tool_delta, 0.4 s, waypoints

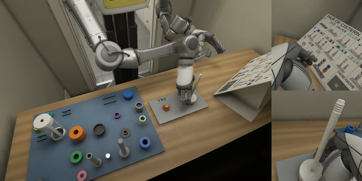R 236 554 392, 30 94 -14, -43 0 -90, 64, tips 12 10 134, 26 91 135, 7 91 135, -11 43 70. L 376 467 603, 23 46 -86, -97 0 -26, 104, tips 9 10 133, 25 -112 135, 6 -113 135, -11 -113 131. Base. Camera 600, -3 79 61, 100 3 0

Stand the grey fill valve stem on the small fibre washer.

R500500425500500500501t500500500i500500500m500500499r500500501 Li500500500m500500500 B500500500
